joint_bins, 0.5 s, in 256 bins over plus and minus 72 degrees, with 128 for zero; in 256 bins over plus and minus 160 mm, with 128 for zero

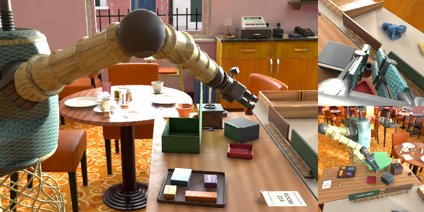R joints 131 54 36 109 -138 -31 -98, 884 -343 1004, 83 11 -55, 12 -99 0, 17. Torso joints 581. Base. Camera 17 -1481 1408, 37 88 -29, 92 -39 -2

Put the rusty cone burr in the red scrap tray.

116 142 127 130 107 146 122 15 128 128 128 128
